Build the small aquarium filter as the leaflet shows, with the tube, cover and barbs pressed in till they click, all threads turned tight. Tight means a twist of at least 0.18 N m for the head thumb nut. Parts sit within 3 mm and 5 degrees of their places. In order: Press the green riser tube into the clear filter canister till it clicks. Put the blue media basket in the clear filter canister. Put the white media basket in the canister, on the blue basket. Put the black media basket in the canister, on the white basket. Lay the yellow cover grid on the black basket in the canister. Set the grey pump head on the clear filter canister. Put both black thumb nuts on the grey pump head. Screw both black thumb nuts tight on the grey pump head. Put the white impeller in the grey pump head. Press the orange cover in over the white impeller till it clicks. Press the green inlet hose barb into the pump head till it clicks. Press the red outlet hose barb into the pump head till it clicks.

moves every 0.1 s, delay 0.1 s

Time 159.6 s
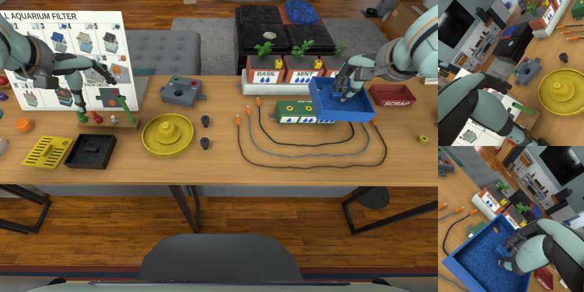C557 R568582332501600500501500600007t513529604i520549605m505548605e629537263 L432583332501600500468500405081t513510603i520411604m505411605e372537259 E500554

hold
hold
R503503503500500501500m500489494
hold
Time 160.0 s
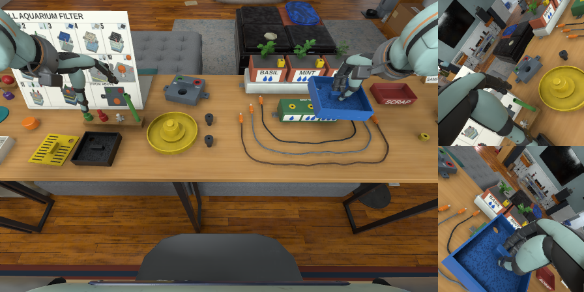C557 R568583334500600500501500600007t513529604i520549605m505548605e627537264 L432583334500600500468500405081t513510603i520411604m505411605e370538261 E500554

hold
hold
R498499496
hold
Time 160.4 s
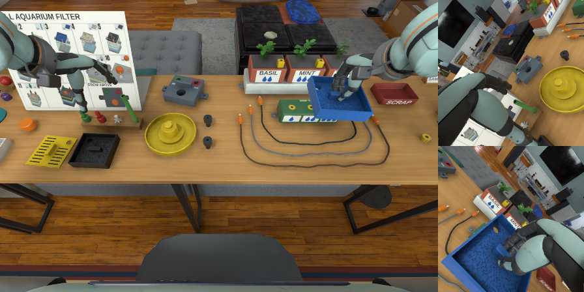C557 R567583333500600500501500600007t514529604i520549605m506548605e627537263 L432583333500600500468500405081t513510603i520411604m505411605e371537259 E500554

Rt500515495m499490495
hold
L501501501t500498501i500505501m500502500
L499500509t500493501i500510501m500508500
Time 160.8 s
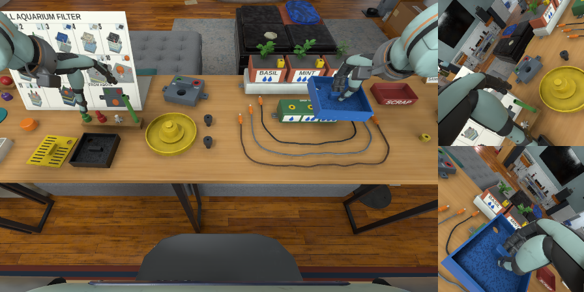C557 R567583333500600500501500600007t513528605i520549605m506547605e627537263 L432583334500600500468500405081t513510603i520413605m505411605e370537259 E500554

L498498519t500488501i500514501m500512500
L497497531t500489501i500512500m500512500
L498499540t500491500i500511500m500512500
L498509539t500495499i500510500m500512500
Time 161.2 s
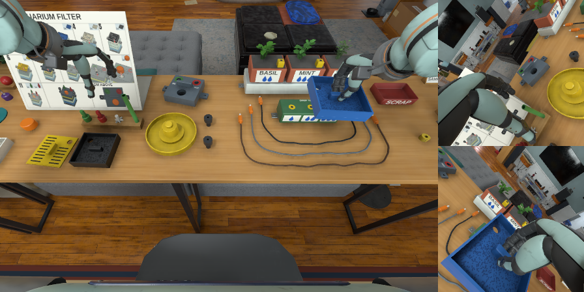C557 R567583333500600500501500600007t513528605i520548605m506547605e627537264 L431582347500600499468499405057t513497606i520429606m505425605e374541269 E500554

L498519534t500496498i500511500m500512500
L499526522t500492499i500505500m500507500
L499529510t500489500i500504500m500505500
L499524502t500496500i500504499
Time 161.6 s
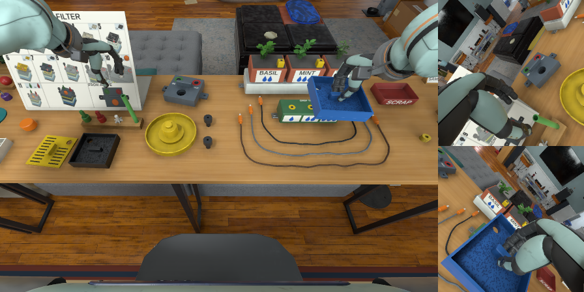C557 R567583333500600500501500600007t513528605i520548605m506547605e627537263 L430592357500600499468499405039t513489604i520438606m505437605e377548276 E500554

L499518499t501479496i499513497m500512496
L500510498t500498500i500501500m500502500
L500504499t500493499i500501500m500503500
Lt499505501i501494501m500496502
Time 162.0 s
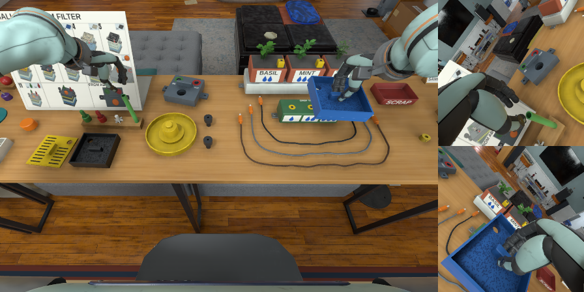C557 R567583333500600500501500600007t513528605i520548605m506547605e627537263 L430597358500600500468500405024t513479604i520443605m505442605e377550277 E500554

hold
Lt500503501
hold
L499504498m500499500
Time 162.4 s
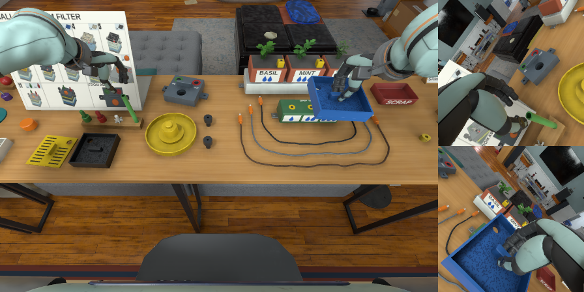C557 R567583333500600500501500600007t513528605i520548605m506547605e627537263 L430597358500600500468500405030t513482605i520440605m505440605e377550277 E500554

L499510497
L499516498
L499520499
L500519499501500501500
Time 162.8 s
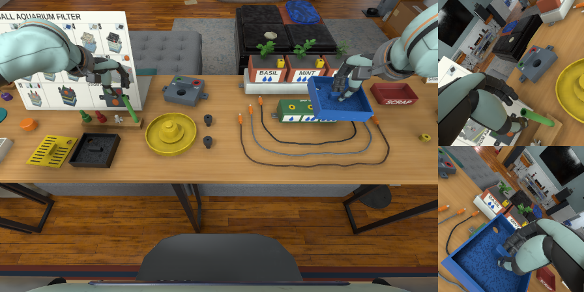C557 R567583333500600500501500600007t513528605i520548605m506547605e627537263 L430603358500600500468500405030t513482605i520440605m505439605e377553277 E500554

L500516498
L500510498500500500500
hold
hold
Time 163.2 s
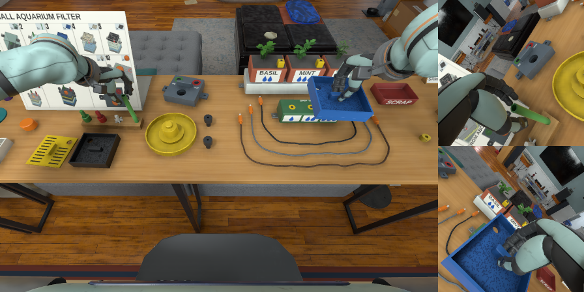C557 R567583333500600500501500600007t513528605i520548605m506547605e627537263 L430608357500600500468500405030t513482605i520440605m505439605e377555277 E500554

hold
Lt500494500i500504500m500505500
hold
Lt500494500i500505500m500506500
Lt500495500i500505500m500506500
Lt500495500i500505500m500506500
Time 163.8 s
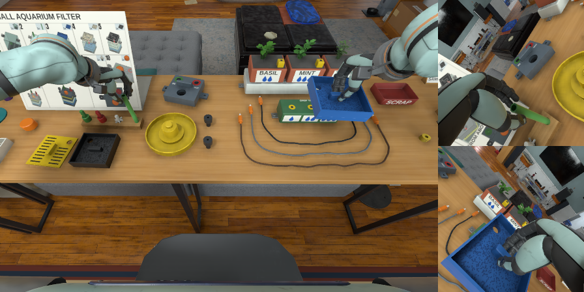C557 R567583333500600500501500600007t513528605i520548605m506547605e627537263 L430608357500600500468500405019t513476605i520445605m505445606e377555277 E500554

Lt500495500i500505500m500506500
Lt500495500i500505500m500506500
Lt500495500i500505500m500506500
Lt500498499i499502500m500502499
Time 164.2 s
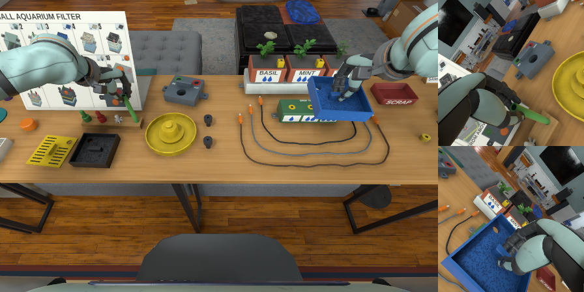C557 R567583333500600500501500600007t513528605i520548605m506547605e627537263 L430608357500600500468500405009t513472605i521450606m505451606e377555277 E500554

Lt500494498m500502498
Lt501489496i499503498m500504497
hold
Lt500491497
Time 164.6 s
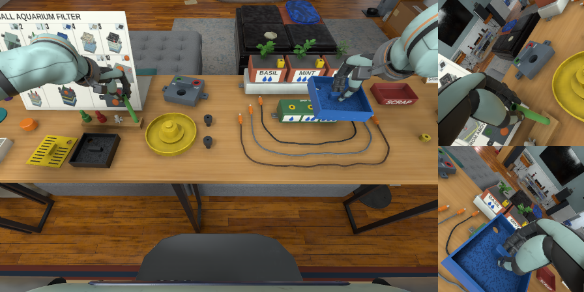C557 R567583333500600500501500600007t513528605i520548605m506547605e627537263 L430608357500600500468500405007t513471605i520450605m506452605e377555277 E500554

L500500499i499504499
L500494499
L500484498
L500475498
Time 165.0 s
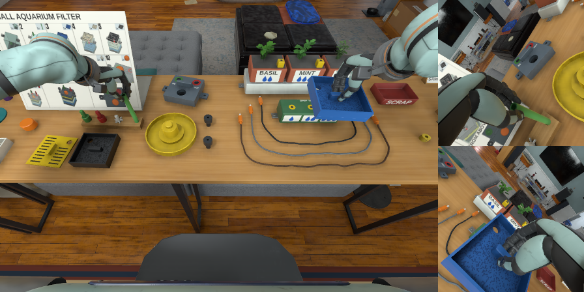C557 R567583333500600500501500600007t513528605i520548605m506547605e627537263 L430606357500600500468500405007t513470604i520450605m506452605e377554276 E500554

L500466497500499500500
L501459494500497500500
L502454488500495500500
L502454479500493500500
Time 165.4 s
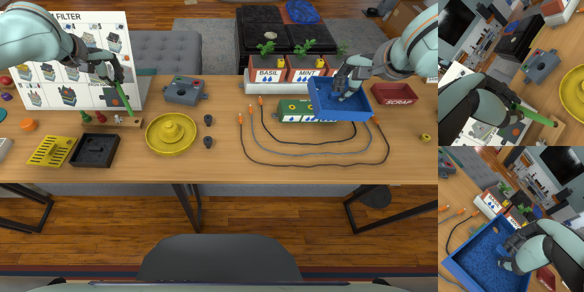C557 R567583333500600500501500600007t513528605i520548605m506547605e627537263 L430589356500600500471500404007t513470604i520450605m506452605e376545274 E500554

L503459469500491500500
L504469464500490500500
L504481463499490500500
L504492467499492500500
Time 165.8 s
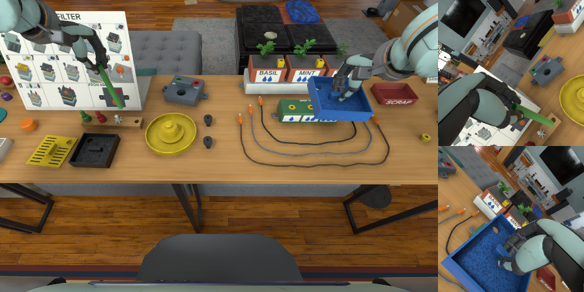C557 R567583333500600500501500600007t513528605i520548605m506547605e627537263 L432573343499600501485501401007t513470604i520450605m506452605e374536267 E500554

L503498475499495500500
L501500484499497500500
L500501492
Rt501516494i498494498m499489494
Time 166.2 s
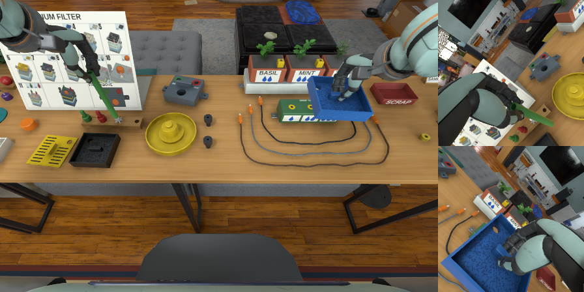C557 R567583333500600500501500600007t513528605i520548605m506547605e627537264 L433571334499600500492500400007t513470604i520450605m506452605e373533263 E500554

L500501499
hold
hold
hold
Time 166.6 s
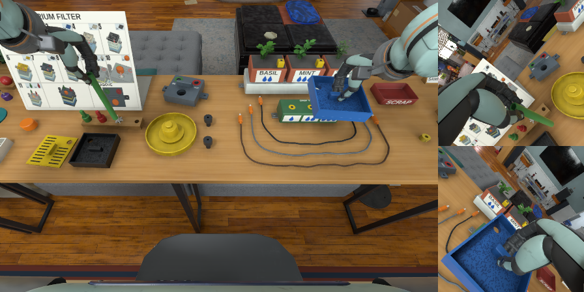C557 R567583333500600500501500600007t514528605i519549605m507547604e627537263 L433571333499600500492500400007t513470604i520450605m506452605e373533263 E500554

L500501499
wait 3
B500502500
B500506500
B500512500
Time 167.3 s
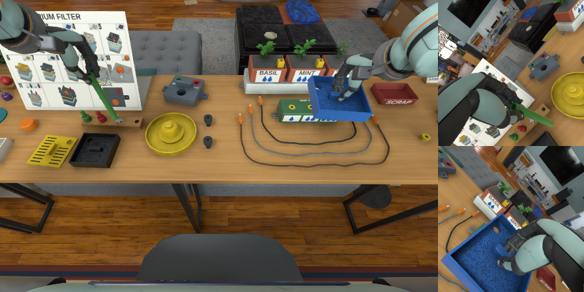C557 R567583333500600500501500600007t514528605i519549605m507547604e626537263 L433571334499600500492500400007t513470604i520450605m506452605e372533263 E500554

Ri500495498 L496502499 B499517500
B499521500
B499525500
B499530500
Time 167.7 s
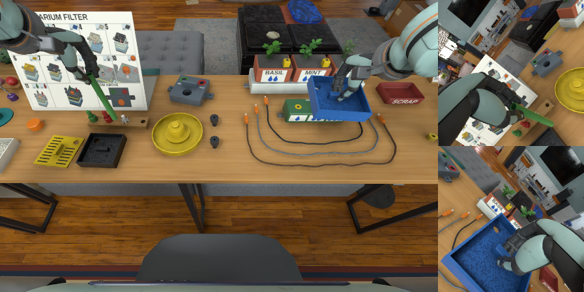C557 R567583333500600500501500600007t514528605i520549605m507547604e625537264 L432572334499600500492500400007t513470604i520450605m506452605e370534263 E500554

B499535500
B499539500
B498543501
B498547501
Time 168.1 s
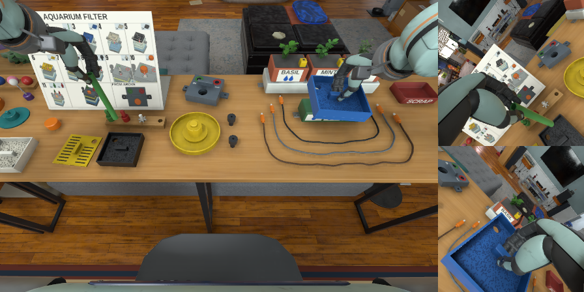C557 R567583333499600500501500600007t514528605i520548605m507547604e623537264 L432571334499600500492500400007t513470604i520450605m506452605e369534263 E500554

B499551500
B499554500
B498557500
B498560500
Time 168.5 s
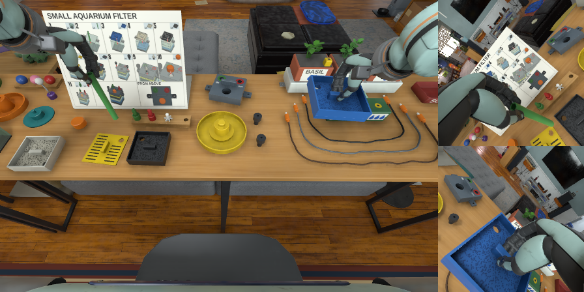C557 R567583333500600500501500600007t514528605i520548605m507547604e623537264 L433572334499600500492500400007t513470604i520450605m506452605e369534264 E500554

B498563501
B498565501
B497567500
B497569500
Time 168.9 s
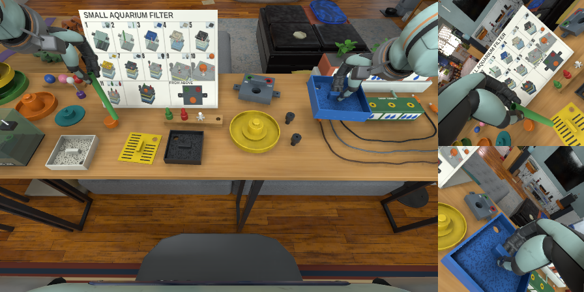C557 R567583333500600500501500600007t514528605i520548605m507547604e623537264 L433572334499600500492500400007t513470604i520450605m506452605e369534264 E500554

B497571501
B497572501
B497572500
B497573500
